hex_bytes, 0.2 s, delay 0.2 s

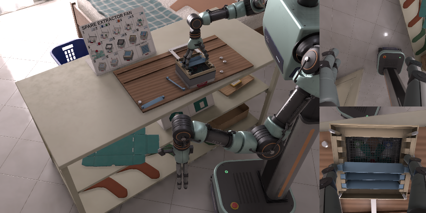R 183 1091 1417, 8 98 -17, -86 -2 -50, 126, tips 0 -78 144, 12 70 148, -12 80 144. L 59 1021 669, 0 100 0, -6 0 100, 126, tips 0 75 145, 12 -74 147, -12 -74 147. Base. Camera 1214, -1 71 70, 100 2 0

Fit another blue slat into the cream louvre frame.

8008008008008008000008007BA7DE80080D8008008897CE800800800800800800000800800800800800800800800800800800800
